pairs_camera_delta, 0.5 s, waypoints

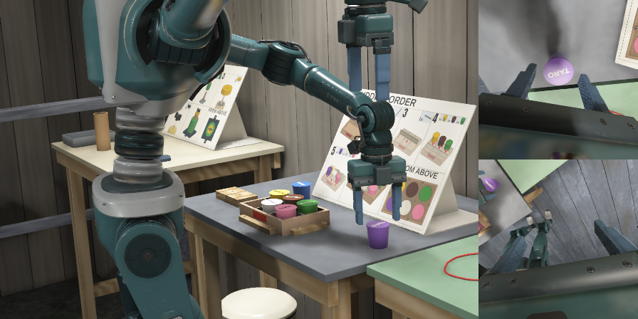R 212 -117 1310, 6 97 22, 21 21 -96, 110. L 287 117 1650, 6 97 22, 98 -10 15, 68. Base. Camera 1367, -6 -97 -22

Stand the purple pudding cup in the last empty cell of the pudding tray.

R: position x=+0 y=+0 z=+0 | L: position x=+1 y=+19 z=+4 rotation rx=+0.0 ry=+0.0 rz=+0.0 grip=-24 | base forward=+0 left=+0 turn_left=+0.0
